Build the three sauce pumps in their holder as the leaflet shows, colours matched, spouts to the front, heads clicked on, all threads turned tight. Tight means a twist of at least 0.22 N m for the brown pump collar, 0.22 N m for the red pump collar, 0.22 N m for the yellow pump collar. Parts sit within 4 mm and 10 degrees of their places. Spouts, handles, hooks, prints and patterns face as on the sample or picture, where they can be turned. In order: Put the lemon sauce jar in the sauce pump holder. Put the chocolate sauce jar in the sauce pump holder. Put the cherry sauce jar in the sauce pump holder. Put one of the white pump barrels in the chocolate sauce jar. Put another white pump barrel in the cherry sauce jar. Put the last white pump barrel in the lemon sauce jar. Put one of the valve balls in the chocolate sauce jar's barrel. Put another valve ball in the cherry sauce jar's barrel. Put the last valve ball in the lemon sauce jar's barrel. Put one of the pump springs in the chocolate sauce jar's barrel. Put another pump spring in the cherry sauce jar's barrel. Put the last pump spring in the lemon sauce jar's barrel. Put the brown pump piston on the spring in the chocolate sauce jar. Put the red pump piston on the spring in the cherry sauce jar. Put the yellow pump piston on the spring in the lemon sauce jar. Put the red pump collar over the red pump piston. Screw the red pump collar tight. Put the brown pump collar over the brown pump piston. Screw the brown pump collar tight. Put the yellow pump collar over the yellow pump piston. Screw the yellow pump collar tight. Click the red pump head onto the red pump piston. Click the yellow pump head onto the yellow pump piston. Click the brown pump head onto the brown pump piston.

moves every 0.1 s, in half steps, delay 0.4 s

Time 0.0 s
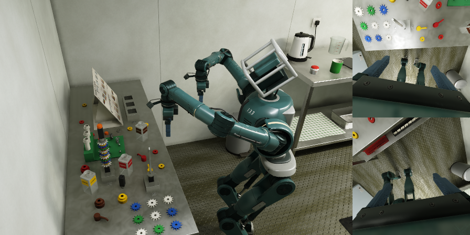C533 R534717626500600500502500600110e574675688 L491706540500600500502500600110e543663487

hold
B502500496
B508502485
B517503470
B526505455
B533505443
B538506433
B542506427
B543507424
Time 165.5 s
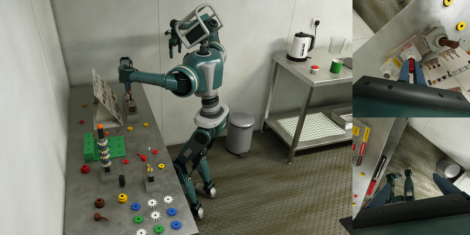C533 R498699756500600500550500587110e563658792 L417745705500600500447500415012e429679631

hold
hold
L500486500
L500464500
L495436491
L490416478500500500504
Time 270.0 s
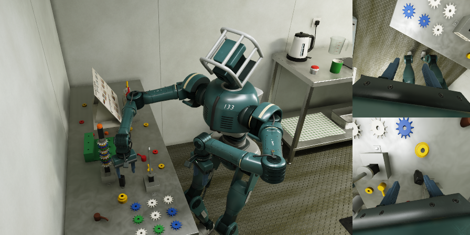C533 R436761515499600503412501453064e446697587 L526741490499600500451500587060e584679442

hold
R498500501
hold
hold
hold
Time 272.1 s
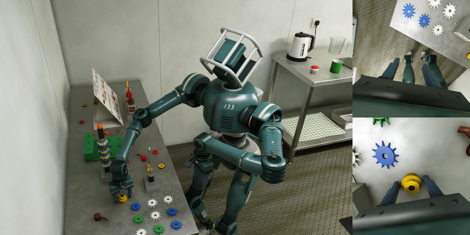C533 R432784499500600501413500451060e456709567 L526741490499600500451500587060e584679442

R500496500500500500492
R500478500
R501456502
R509426505500502500500
R519408513
R525402531
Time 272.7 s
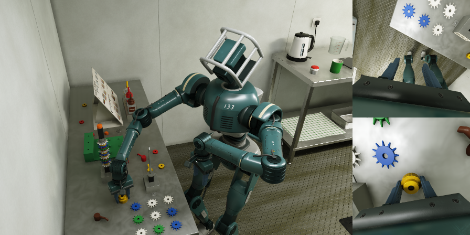C533 R432784499500600501413500451046e456709567 L526741490499600500451500587060e584679442

R527410553500502500500
R522424575
R516440590
R509458601
R504470607
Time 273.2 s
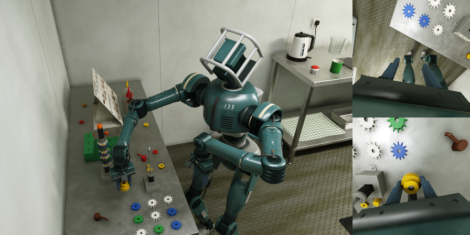C533 R436763503499600500412500452046e450700575 L526741490499600500451500587060e584679442

R498478612500498497500
R494484613
R490490611502498499500
R485494612
R481498613
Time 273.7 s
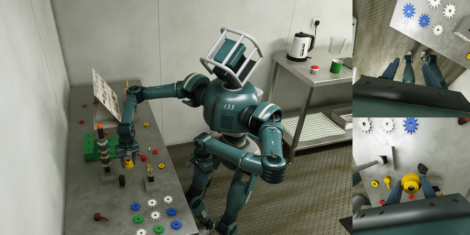C533 R439750528499600500412499453046e444694600 L526741490499600500451500587060e584679442

R476502610
R472510605
R471516595
R475518577
R483516552
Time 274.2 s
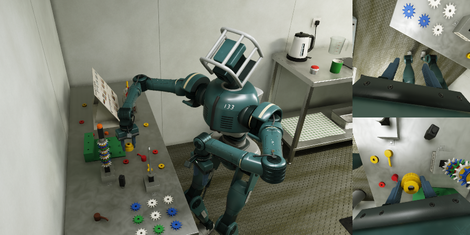C533 R435748557500600500412500452046e449690628 L526741490499600500451500587060e584679442

R491510528
hold
hold
R499500498
hold
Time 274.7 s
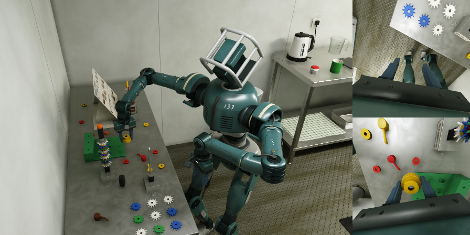C533 R429752577500600500412500452046e459688646 L526741490499600500451500587060e584679442

R500500500 B497497497
B492491491
B486484485
R500500503500500500500 B481477479
R500500503 B476472474
B473469470
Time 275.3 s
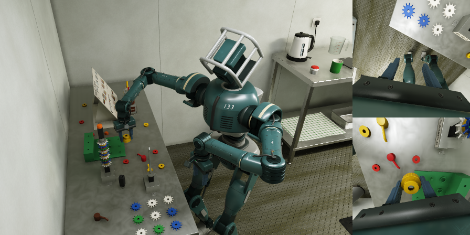C533 R429752578500600500412500452046e459688646 L526741491499600500452499588060e584679442

B470466468
B469465467
B470465467
B471467468
B474470471
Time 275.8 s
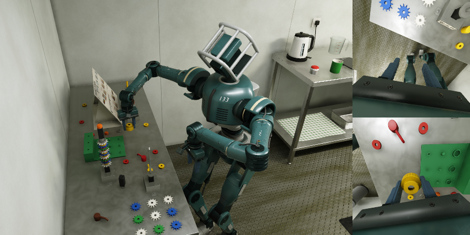C533 R430752608500600500408500460046e465688670 L519741513499600500460500592060e573679457

B477474475
B482479480
B487485486
B493492492
hold
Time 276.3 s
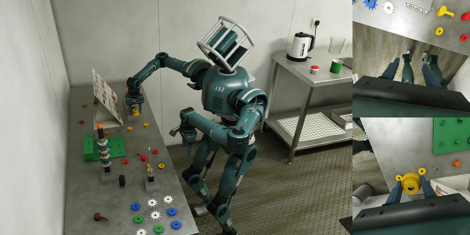C533 R436752650500600500404500471046e479688710 L512741544499600500471500596060e558679485

hold
hold
hold
hold
R501498507500492500500
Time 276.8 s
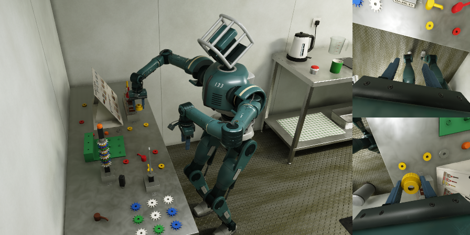C533 R438752659500600500403500474046e483688718 L511741551499600500474500597060e556679491

R500496516500482500500
R501492530500472500500
R501490540500460500500
R502486553500446500500
R502482566500434500500
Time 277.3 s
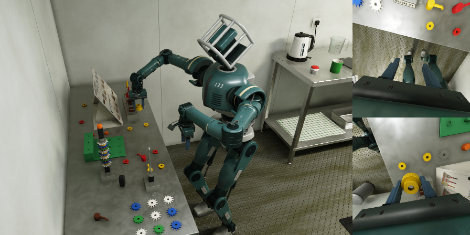C533 R438752660500600500404500470046e483688718 L511741551499600500474500597060e556679490

R502480578500422500500
R500478585502414499500
R498476589502408499500
R493476590502404499500
R488476590500402500500
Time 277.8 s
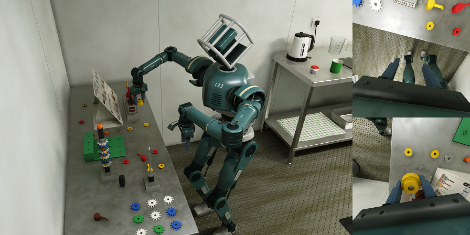C533 R438749673500600500427500431046e491685724 L511741551499600500474500597060e556679490

R480476586502404499500e522500511
R473476584502404499500
R466476582502404499500
R459476580502404499500
R454476576500406500500
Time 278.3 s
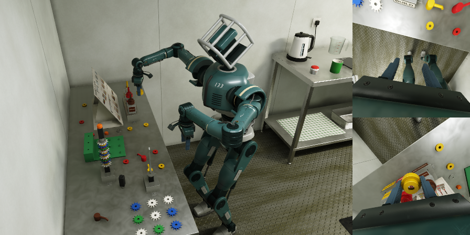C533 R436742696500600500502500400046e502681730 L511741551499600500474500597060e556679490

R451478573500408500500
R451478570502412499500
R455480559502422499500
R462484551502432499500
R469486541501446502500
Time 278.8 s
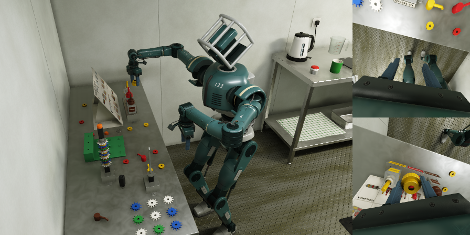C533 R426736717500600499576500435046e501682730 L511741551499600500474500596060e556679490

R477492532501460502500
R485506520502474499500
R492516512502484499500
R497514505
hold
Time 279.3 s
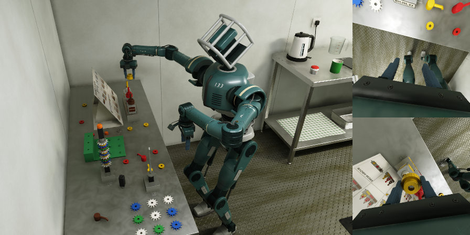C533 R416732730500600499599500490046e491684725 L511741551499600500474500597060e556679490

hold
hold
hold
hold
R500500500498498501500
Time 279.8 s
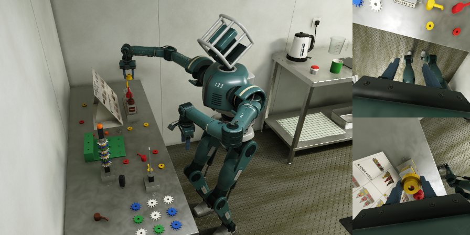C533 R415734733500600500600500499046e489684723 L511741551499600500474500597060e556679490

hold
R500500500500500500500
hold
hold
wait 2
R500500497
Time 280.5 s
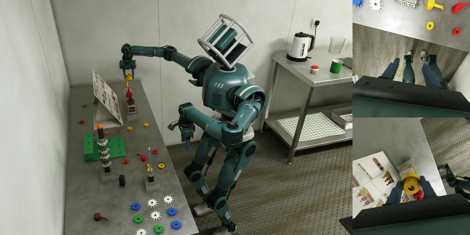C533 R415734733500600500600500500046e489684723 L511741551499600500474500597060e556679490

hold
hold
R500500500
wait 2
R491506489
R482512478
R480522475
R484528480
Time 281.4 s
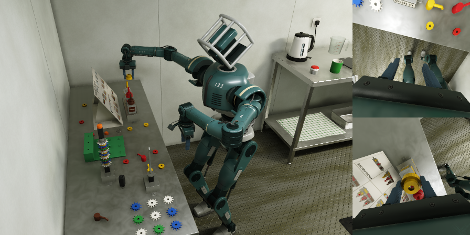C533 R415734732500600500600500500046e489684723 L511741551499600500474500597060e556679490

R491532489
R496532495
R500526500
R500518500
R500514500
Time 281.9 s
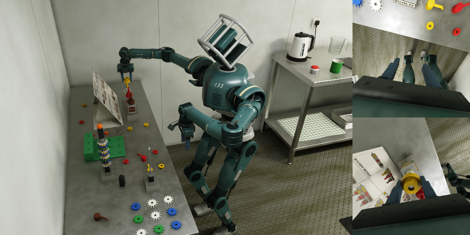C533 R411739727500600500600500500046e486686721 L511741551499600500474500597060e556679490

R500512500
R500508500
R500504500
hold
hold
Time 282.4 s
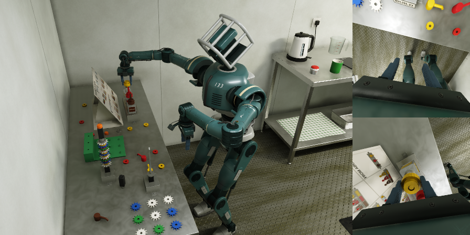C533 R411745727500600500600500500046e486687720 L511741551499600500474500597060e556679490

R500514500
R497526500
R497532500
R497530500
R500524500
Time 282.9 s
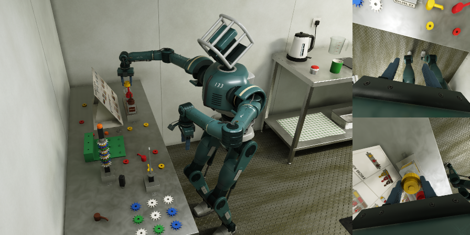C533 R411745727500600500600500500046e486687720 L511741551499600500474500597060e556679490

R500518500500506500500
R500514500500544500500
R500514500499586498500
R501514502499610498500
R501514502499616498500
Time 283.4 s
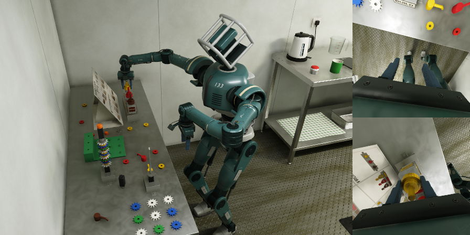C533 R410752727499600500600501498046e485688720 L511741551499600500474500597060e556679490

R503514503499618498500
R501512502499612498500
R501512502500586500500
R503512500500558500500
R503512500499544498500
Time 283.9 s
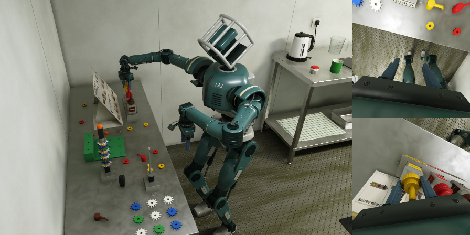C533 R410752727499600500570501428046e484688719 L511741551499600500474500596060e556679490

R503512500499540498500
R503512500500538497500
R503512500499544498500
R503512500499570498500
R503512500499596498500
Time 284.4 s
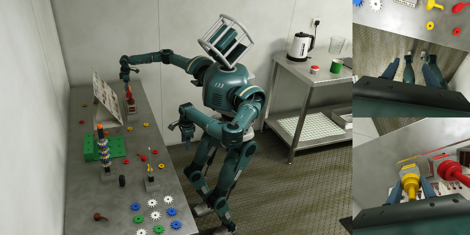C533 R410752727499600500511501401046e485688720 L511741551499600500474500597060e556679490

R502512499499612498500
R502512499497614500500
R502512499498614501500e498496501
R502514499498616501500e498494501
R500514497498616501500
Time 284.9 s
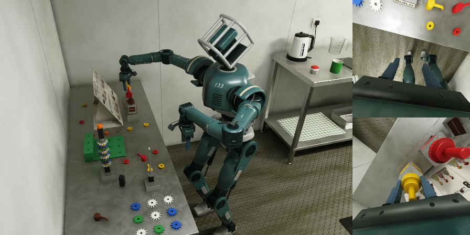C533 R410752727499600501455500411046e484689719 L511741551499600500474500597060e556679490

R500514497498616501500
R501514494498616501500
R499514496500614500500
R499514496500616500500
R499514496498614501500
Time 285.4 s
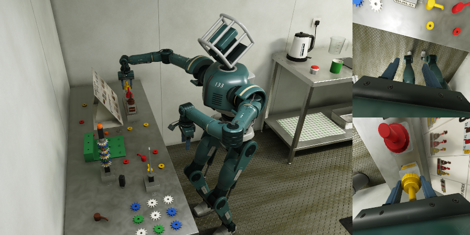C533 R410752728499600500400499491046e484688719 L511741551499600500474500597060e556679490

R499514496500616503500
R499516496500610500511
R497516497500570500500
hold
hold
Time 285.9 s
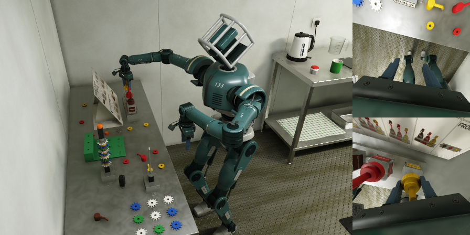C533 R410752728500600500449500586046e484688719 L512741551499600500474500597060e556679490

R503496500500492500500
R500498500500452500500
R498500501500410500500
R500500500500386500500
R500500500502380499500
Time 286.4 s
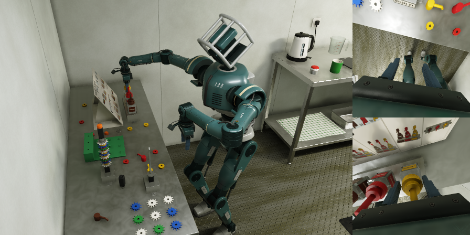C533 R410754727500600500476500597057e484688719 L511741551499600500474500597060e556678490

R500500500500378497500
R500500500499380498500
R500500500499378498500
R500500500500378500500
R500500500500380500500
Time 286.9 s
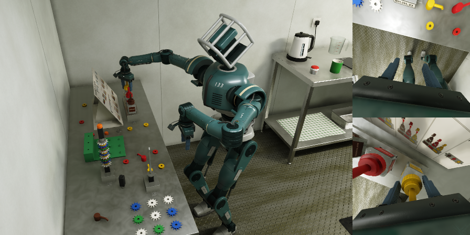C533 R410754727500600500412500547057e484688719 L511741551499600500474500597060e556678490

R500500500499380498500
R500500500500378497500
R500502500500380500500
R500500500500378500500
R500500500499380498500
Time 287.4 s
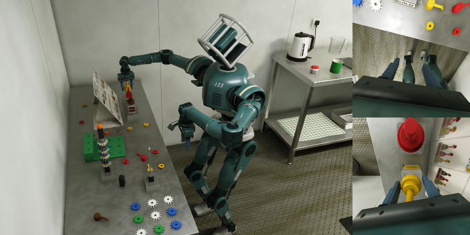C533 R410754727500600500424500435057e484689719 L511741551499600500474500597060e556679490

R500500500500380497500
R500502500499380498500e498496501
R500500500499378498500
R498498501499378498500
R500500500500380500500
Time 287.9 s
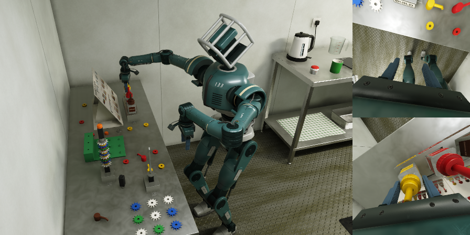C533 R410754727500600500520500402057e484689719 L511741551499600500474500597060e556679490

R500500500500380500500
R500500500499380498500
R500500500500380497500
R500502500499378498500
R500500500499386498500
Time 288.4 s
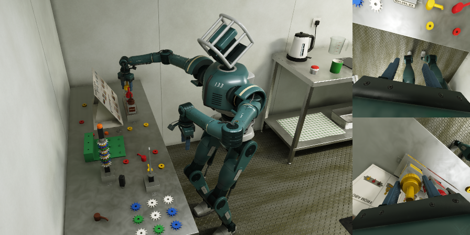C533 R410754727500600500593500462057e484689719 L511741551499600500474500597060e556679490

R500500500500426500500
hold
R500500500500496500500
hold
R500500500
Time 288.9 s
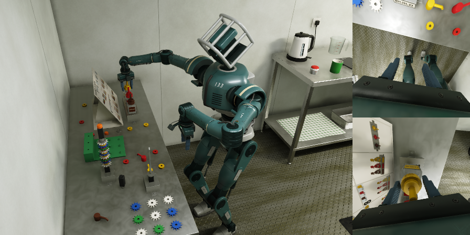C533 R410754727500600500580500560057e484689719 L511741551499600500474500597060e556679490

R500500500500500500483
hold
hold
hold
R500500500500508500500
R500500500500548500492
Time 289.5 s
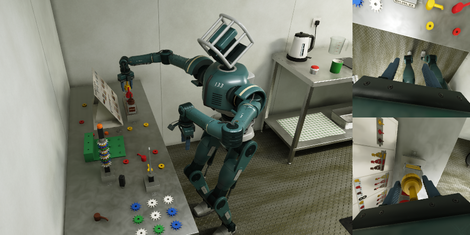C533 R410754727500600500577500564053e484689719 L511741551499600500474500597060e556679490

R500500500501592502500
R500500500501616502500
R500500500501622502500
R500500500498622501500
R500502500500622503500
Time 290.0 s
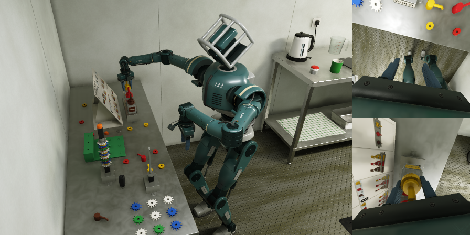C533 R410754727500600500589500545046e484689719 L511741551499600500474500597060e556679490

R500502500501622502500
R502500499500622500500
R500500500498622501500
R500500500500622503500
R500500500501622502500
